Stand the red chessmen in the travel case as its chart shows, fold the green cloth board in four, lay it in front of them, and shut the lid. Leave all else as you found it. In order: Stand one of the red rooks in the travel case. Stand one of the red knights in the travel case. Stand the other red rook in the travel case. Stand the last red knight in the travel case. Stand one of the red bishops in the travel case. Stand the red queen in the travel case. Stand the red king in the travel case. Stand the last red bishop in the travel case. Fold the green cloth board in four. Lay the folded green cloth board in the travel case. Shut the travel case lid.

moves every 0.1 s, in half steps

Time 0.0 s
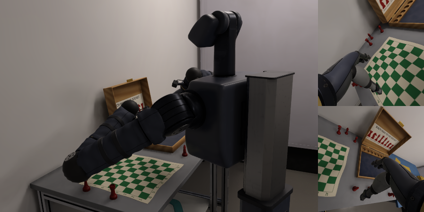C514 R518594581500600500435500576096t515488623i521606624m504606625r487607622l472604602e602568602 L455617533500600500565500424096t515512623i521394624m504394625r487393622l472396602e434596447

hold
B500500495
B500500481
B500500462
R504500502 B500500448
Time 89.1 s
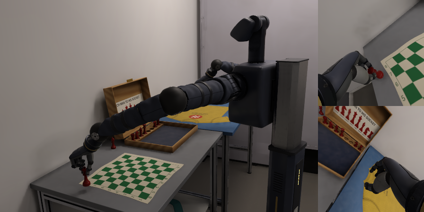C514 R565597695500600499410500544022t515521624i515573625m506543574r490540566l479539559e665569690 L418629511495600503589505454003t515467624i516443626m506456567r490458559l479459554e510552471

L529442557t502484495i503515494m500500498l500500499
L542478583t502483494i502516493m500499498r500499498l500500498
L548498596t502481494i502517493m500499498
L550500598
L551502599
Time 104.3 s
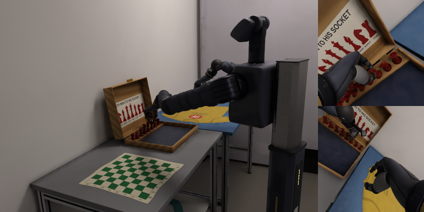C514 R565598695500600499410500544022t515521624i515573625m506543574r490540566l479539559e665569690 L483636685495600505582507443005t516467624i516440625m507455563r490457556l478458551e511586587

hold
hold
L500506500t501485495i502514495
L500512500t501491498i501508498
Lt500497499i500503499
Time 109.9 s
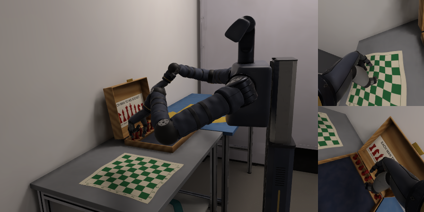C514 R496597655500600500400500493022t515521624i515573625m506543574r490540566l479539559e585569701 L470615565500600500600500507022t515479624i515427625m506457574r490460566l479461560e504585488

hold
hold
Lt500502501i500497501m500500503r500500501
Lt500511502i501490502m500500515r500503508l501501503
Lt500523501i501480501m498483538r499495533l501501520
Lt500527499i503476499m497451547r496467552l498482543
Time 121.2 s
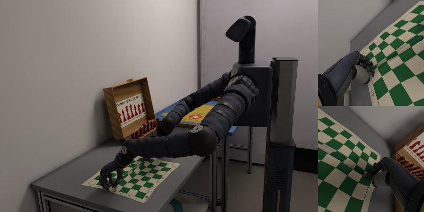C514 R481650573496600501413496550000t514548621i521555624m504556624r487553622l473555609e538597634 L447650512496600502587505450000t517456620i521442623m504440623r488441622l472439609e530581451

L501516499m500502500r500501500l500501500
Rt503511495r500499500 Lt500491497i499507498l500502500
Rm500498499 L501516499m500502500r500501500
Lr500501500
Lt501490496
L500516497r500501500
R499508499 L500514497i500508498
R499494499 L500498497l500501500
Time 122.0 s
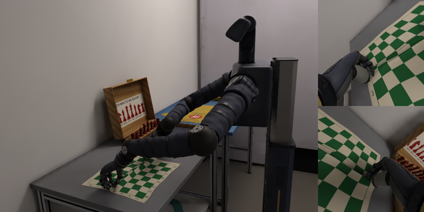C514 R481650573496600501413496550000t514548621i522555625m504555624r487552622l472554609e538597634 L447650512496600502587505450000t516456621i521442624m504442623r488443622l472441609e530581451

R499478499 L500482497m500501500
R497468500 L499470499t501489496m500502500r500501500
R500468500m500498499 L501468501l501501500
R501480501t500494504i499498501m500499502r500496500l500497500 L501480501i500509497m500503499r500501500
Rt500495504i499497501m500498502r500499500 Lt501488495r500501500l500501500
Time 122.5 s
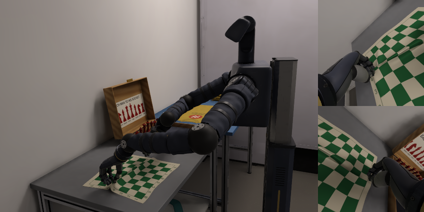C514 R481643573497600501413497550000t514547622i521556625m504555624r487552622l472554609e537595634 L447644512497600502587504450000t516456621i521442624m504442624r488444622l473443609e530579450

Ri500495500m500497501l500499500 Lr500501500l500501500
Rt501502499i500495498m500499499 Li499510497
Rt502512495i499491497m500496498 Lr500501500
Rt502508497i499494498m500498499 Ll500501500
Rt501503499i500496499m500499500 Lt501488495m500502499
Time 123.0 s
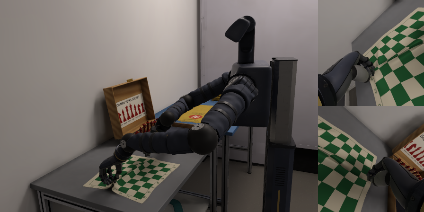C514 R481643573497600501413497550000t514545624i521553626m504553625r487551622l472553609e537595635 L447644512497600502587503450000t516455621i521442625m504444623r488446622l472444609e530579450

R500500500 L500500500r500501500
R500490500 L500490500m500502500
R499476501 L499476501i499511496
R491460508i499497499e485466510 L491458508
R482448516e479448516 L484446515t501487495m500503499l500501500
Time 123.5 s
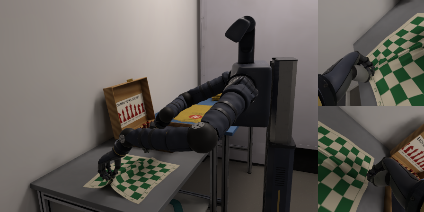C514 R480639574497600501413497550000t514544624i522553626m504553625r487551622l472553609e535591635 L446639512497600502587504450000t516455622i521442625m504444624r488447622l472444609e530577450

R470440527e483450517 L472436525499500499500
R463434530e489458518 L463432533r500501500
R458432534e489456518 L457430539i499512496
R457432536500500497500e491456516 L455432537t501487494
R457432536 L455432537l500501500
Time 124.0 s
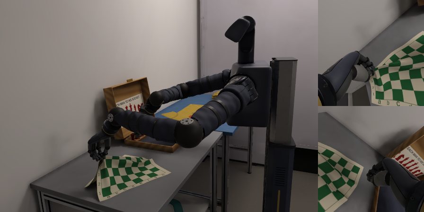C514 R469619583498600501413498550000t514544624i521553626m504553625r487551622l472553609e531579640 L434619522498600501587503450000t516455622i521442625m504445624r488448622l472445609e520576458

R456434534 L455432537
R460438533 L458438534
R464444529i500497499 L464444532499500499500
R473458521 L472456525t501486494m501503499
R482470516 L481468517
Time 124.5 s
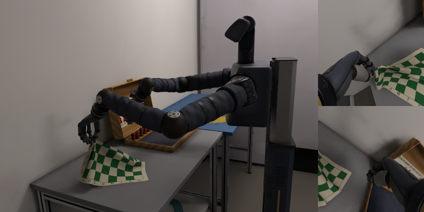C514 R459605590498600501413498550000t514544624i522553626m504553625r487551622l472553609e530570642 L425605530499600501587501450000t516455622i521442625m504445624r488448622l472446609e510573470

R491484508t501503499 L490484509r500501500
R497494503 Li499513496
hold
hold
Li499513495m500504499l500501500
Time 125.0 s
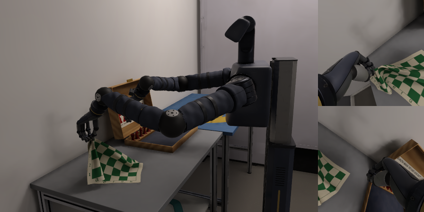C514 R458603591498600501413498550000t514544624i522553626m504553625r487551622l472553609e530568642 L424603530499600501587502450000t516455622i521443626m504445624r488448622l472446609e508572472

Lt501485494
L500498500r500501500
Lt501484493m500504498
Li499514495
Ll500501500
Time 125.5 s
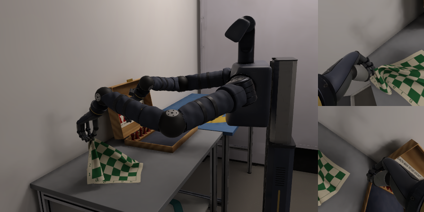C514 R458603591498600501413498550000t514544624i522553626m504553625r487551622l472553609e530568642 L424603530499600501587502450000t516455623i521443626m504446624r488449622l472447609e508572472

hold
hold
hold
hold
hold
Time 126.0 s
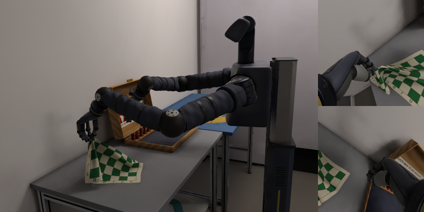C514 R458603591498600501413498550000t514544624i522553626m504553625r487551622l472553609e530568642 L424603530499600501587502450000t516455623i521443626m504446624r488449622l472448609e508572472

hold
hold
hold
hold
hold
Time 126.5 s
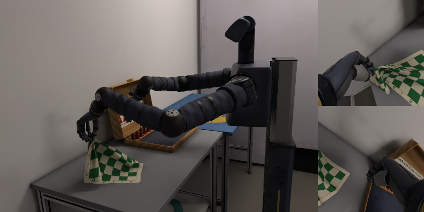C514 R458603591498600501413498550000t514544624i522553626m504553625r487551622l472553609e530568642 L424603530499600501587502450000t516455623i521443626m504446624r488449622l472448609e508572472

hold
hold
hold
hold
hold
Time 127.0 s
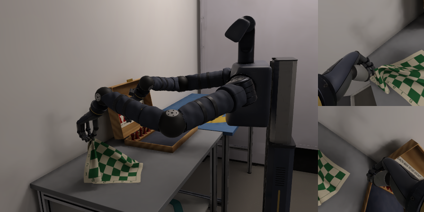C514 R458603591498600501413498550000t514544624i522553626m504553625r487551622l472553609e530568642 L424603530499600501587502450000t516455623i521443626m504446624r488449622l472448609e508572472

hold
hold
hold
hold
hold
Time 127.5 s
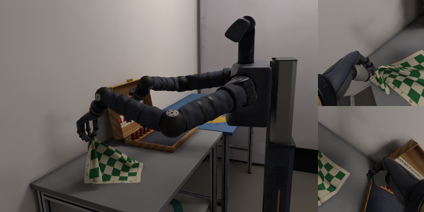C514 R458603591498600501413498550000t514544624i522553626m504553625r487551622l472553609e530568642 L424603530499600501587502450000t516455623i521443626m504446624r488449622l472448609e508572472

hold
hold
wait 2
R501500501 L500500503 B500500501
R502500506 L501500504 B500500503
R504500507 L502500509500502500500 B501500507
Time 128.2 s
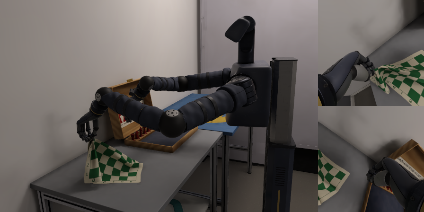C514 R458603591498600501413498549000t514544624i522553626m504553625r487551622l472553609e530569642 L424603530499600501587502451000t516455623i521443626m504446624r488449622l472448609e508572472

R505500509500502500500 L502500511 B502500510
R506500510 L502500514500502500500 B502500513
R509500516500504500500 L500500518500504500500 B503500516
R511500522500504500500 L501498526500504500500 B503500519
R511500528500506500500 L501498534500504500500 B503500520
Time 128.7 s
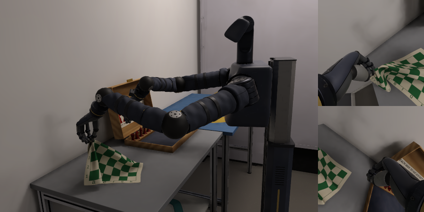C514 R458603587498600501412498547000t514544624i522553626m504553625r487551622l472553609e525569642 L425603525499600501588502453000t516455623i521443626m504446624r488449622l472448609e511572469

R512500532500506500500e506498524 L499500541500506500500 B503500521
R513498536500508500500e508498530 L499500547500508500500 B504500522
R513498539500508500500e508500530 L499500549500508500500 B504500522
R515500541500508500500e509504532 L499500549501508501500 B504500522
R516500542501508499500e509502532 L497498551501508501500 B503500521
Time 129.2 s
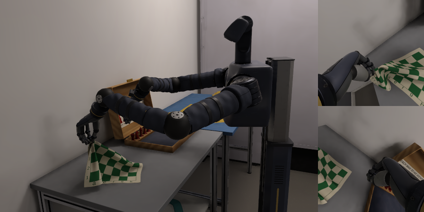C514 R457603585498600501411498546000t514544624i522553626m504553625r487551622l472553609e519570643 L425603523498600501589502454000t516455623i521443626m504446624r488449622l472448609e512573469

R515500541501508499500 L496498549500508500500 B503500520
R512500540500508500500 L497498548500508500500 B503500517
R510500539499506499500 L496500547500508500500 B503500515
R509500535499506499500 L495500542500506500500e486492523 B502500512
R508500527500506500500 L497500535500504500500 B501500510
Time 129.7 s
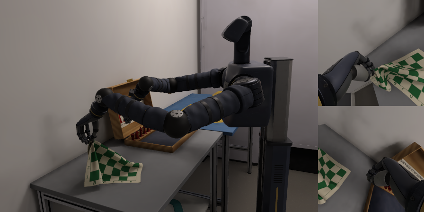C514 R457603586498600501412498547000t514544624i522553626m504553625r487551622l472553609e515571646 L425603525499600501588502453000t516455623i521443626m504446624r488449622l472448609e512572471

R507500523500506500500 L498498528500504500500 B501500506
R506498519500504500500 L499498525500504500500 B501500503
R503500519 L497500521500504500500
R502500514500502500500 L496502517
R502500509 L498500510
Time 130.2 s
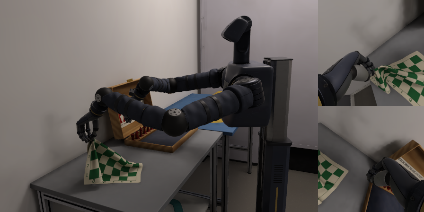C514 R458603590498600500413498549000t514544624i522553626m504553625r487551622l472553609e515572649 L424603529499600501587501451000t516455623i521443626m504446624r488449622l472448609e511572474

hold
hold
hold
hold
hold
hold
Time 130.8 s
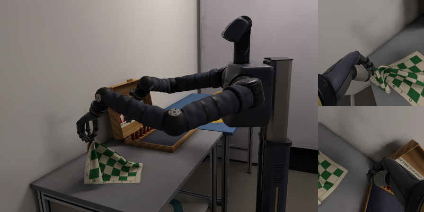C514 R458603590498600501413498549000t514544624i522553626m504553625r487551622l472553609e515572649 L424603530499600501587502451000t516455623i521443626m504446624r488449622l472448609e510572474

hold
hold
hold
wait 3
R505506485500506500500t501500499i500500499m500501500r500502500l500502501 L495514494500502500500
R512516465500512500500t500489501i501512502m500510501r499512501l498509502 L488530487500506500500
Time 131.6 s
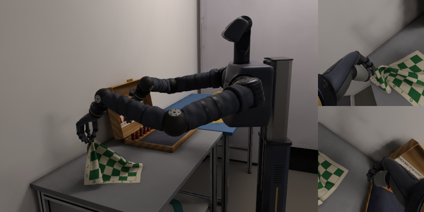C514 R459604588498600500414498552000t514543624i522554626m504553625r487553622l472554610e515572648 L423605529499600501587501450000t516455623i521443626m504446624r488449622l472448609e510572474

R519528440500520500500t501479501i501520501m500522501r500523501l499522501e484504442 L481546479500508500500
R523536421500526500500t500472500i500521500m500524500r500524500l500522500e478482424 L477556475500508500500
R525544414500528500500i499515499r501513499e479474417 L477562475501510501500
R525552419500530500500i499509498r500508499l502509499e484476410 L482564476501510501500
R521564430500530500500i499505499l501506499e491486412 L483564478500510500500
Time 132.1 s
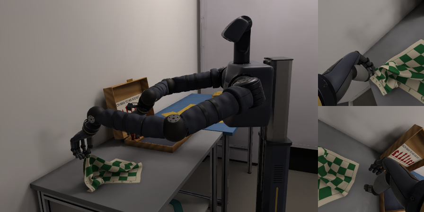C514 R465616568498600501430498571049t514514624i521578626m504579625r487578622l472579610e510569628 L418621522499600502582502443000t516455623i521443626m504446624r488449622l472448609e510578477

R518572442500530500500t501499500i499502499e500510419 L483564481500510500500
R512572457500526500500 L484562482499508501500
R509566471500520500500 L487558485499508501500
R505550482500510500500 L491546490501506501500
R503532489 L495532494500504500500
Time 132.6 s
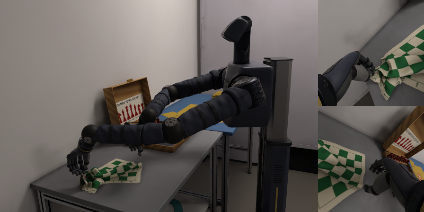C514 R468633558499600502444498583051t515514624i521579625m504579625r487580622l472582609e512575611 L414637518499600502577502437000t516455623i521443626m504446624r488449622l472448609e509583484

R502516496 L497516497
hold
hold
hold
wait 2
R499502487500492500500t500506500i500495500m500495500r500495500l500496500
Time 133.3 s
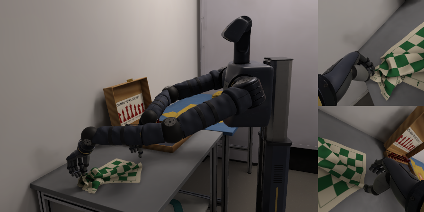C514 R468635558499600502443498582051t515514624i521579625m504579625r487580622l472582609e512577610 L414638518499600501577502436000t516455623i521443626m504446624r488449622l472448609e509583486

R496506471500480500500
R496508453500466500500m500495500r500494500l500496500
R495510440500456500500t500504500i500496500m500495500r500495500l500496500
R493512432500450500500i500496500l500495500e507510475
R491516430500450500500t500503500e513524475
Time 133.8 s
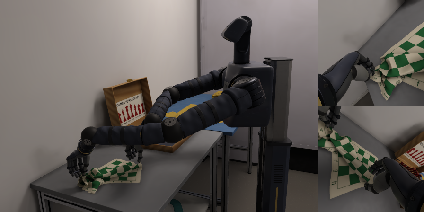C514 R466637545499600502420498559036t515521624i521572625m504571625r487572622l472575609e514577605 L414638518499600501577502436000t516455623i521443626m504446624r488449622l472448609e509583486

R492522437499454501500e513532475
R493528447499462501500t500508498i500496499m500497499e515532481
R495538464499478501500t500501500i501500500m500499500e517536480
R497542479t500505500i500497500m500498500
R498536489t500498501i500501501m500501500
